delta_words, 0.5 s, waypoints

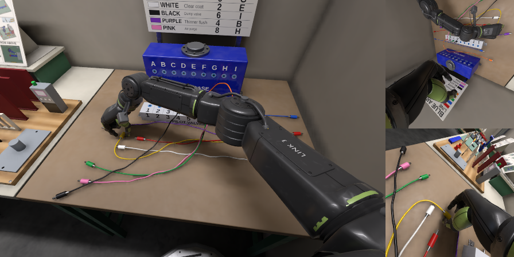R -256 483 398, 1 100 0, -100 1 4, 14, tips 15 26 124, 15 68 125, 6 43 72, -10 40 64, -21 39 58. L -246 24 502, -12 60 79, -80 -54 28, 15, tips 15 -26 124, 15 -68 125, 7 -44 74, -10 -40 66, -21 -39 59. Base. Head -8 49. Camera 505, 0 75 66, 100 0 0

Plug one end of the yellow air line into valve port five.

R left 1 up 100 away 1t500500500i500499500m500501502r500500502l500501502 L right 0 open 1t500500500i500500500m500500499r500500500l499500499 B500500500
